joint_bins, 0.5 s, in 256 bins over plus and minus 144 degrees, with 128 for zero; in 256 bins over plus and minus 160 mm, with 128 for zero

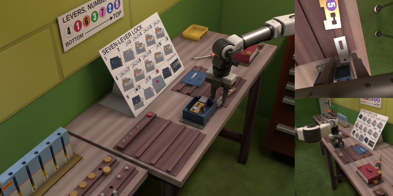R joints 61 95 -95 125 -89 83 -28, 632 9 27, -1 1 -100, -100 -4 1, 38. Torso joints 660. Base. Camera 107 1068 882, 52 -61 -59, -78 -63 -4

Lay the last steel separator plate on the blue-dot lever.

128 127 127 128 127 127 128 88 128 128 128 128
